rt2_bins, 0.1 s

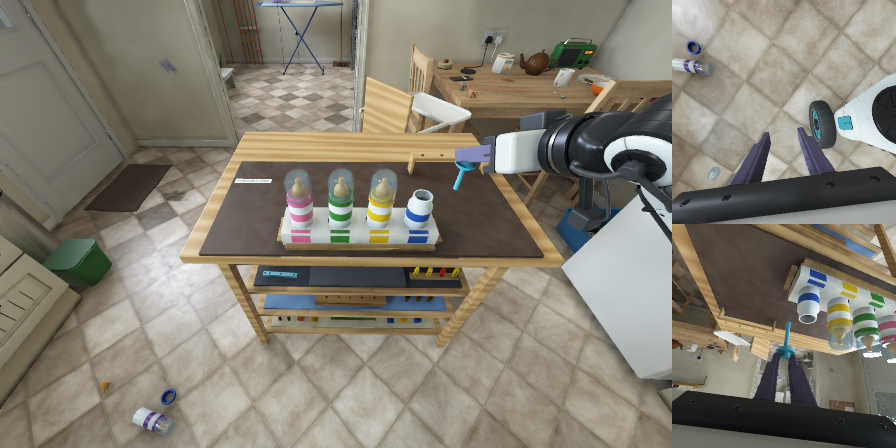R 570 -240 1100, 82 17 -54, -20 98 0, 17. L 56 347 403, 0 0 -100, 0 -100 0, 50. Base. Head 0 46. Camera 151 0 1351, 70 0 -72, 0 -100 0

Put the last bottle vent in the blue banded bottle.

0 128 128 128 128 128 128 237 128 128 128 128 128 128 155 128 128 133 128 128
